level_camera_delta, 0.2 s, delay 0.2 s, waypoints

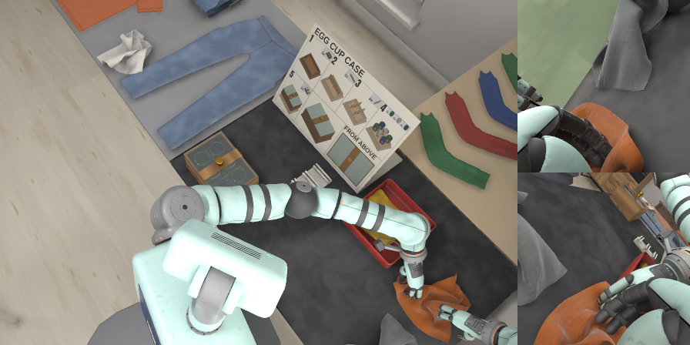R 471 1153 132, -3 100 3, -69 -4 72, 48, tips 12 9 104, 18 69 105, 3 69 105. L 393 1215 246, 1 100 -3, -31 3 95, 23, tips 13 -25 103, 18 -58 105, 4 -62 105. Base. Camera 1228, 0 90 43, 100 0 0

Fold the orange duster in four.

R500500500500500500501t500500500i500499500m500499500 L501504501500499500499t499501501i500502500m500504500 B500501500
